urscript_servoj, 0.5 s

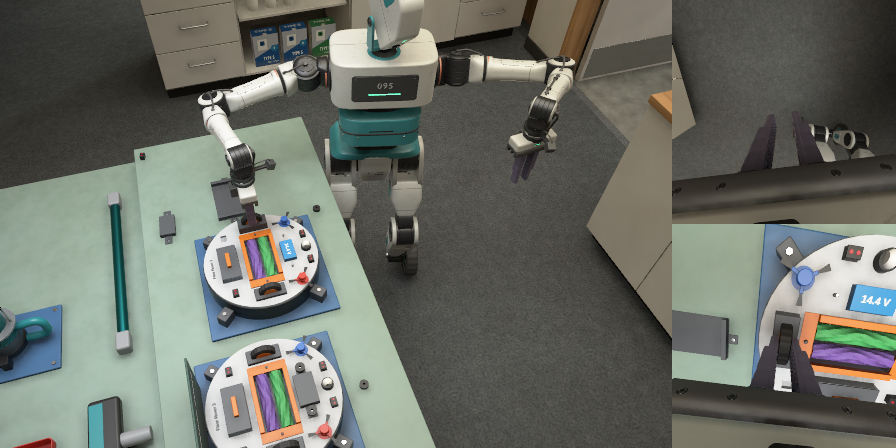R joints 68 71 -60 98 -95 100 100, 439 -424 125, 0 0 -100, 97 25 0, 17. L joints 112 78 -96 110 100 -103 52, 382 399 208, 0 0 -100, 32 -95 0, 25. Torso joints 365. Base. Camera 1573 -201 1440, -64 2 -77, 4 100 -1
servoj([1.1895, 1.2405, -1.0521, 1.7052, -1.6657, 1.7441, 1.7449]) # right
rq_move(221) # right
servoj([1.9483, 1.3684, -1.6760, 1.9271, 1.7373, -1.7928, 0.9036]) # left
rq_move(205) # left
set_torso([0.365])
set_base([0.000, 0.000, 0.0000])

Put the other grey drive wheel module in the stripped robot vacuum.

servoj([1.1419, 1.2390, -1.0714, 1.6929, -1.6893, 1.6810, 1.7332]) # right
rq_move(254) # right
servoj([1.9470, 1.3580, -1.6768, 1.9210, 1.7379, -1.7932, 0.9073]) # left
set_base([0.000, 0.000, -0.0002])
